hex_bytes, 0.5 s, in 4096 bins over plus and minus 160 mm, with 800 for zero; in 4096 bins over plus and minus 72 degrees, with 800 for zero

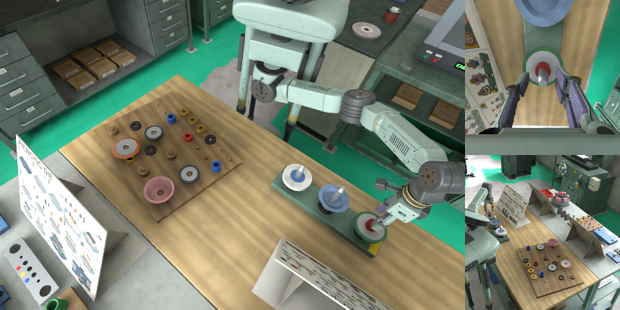R 467 688 262, -1 100 0, 64 1 77, 48. Base. Camera 835, 4 82 57, 100 -5 0

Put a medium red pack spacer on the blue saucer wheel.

BC57B5598800800800989800800800
